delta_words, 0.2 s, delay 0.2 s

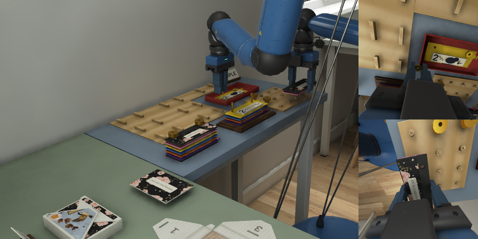R 396 452 1353, 0 100 0, -72 0 69, 57. L 116 442 1335, 0 100 0, 70 0 71, 17. Base. Camera 504, -2 38 93, 100 6 0

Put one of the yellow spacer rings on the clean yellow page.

R right 0 tipaway 0 close 4 L right 11 up 21 near 90 tipaway 0 close 4 B500500500
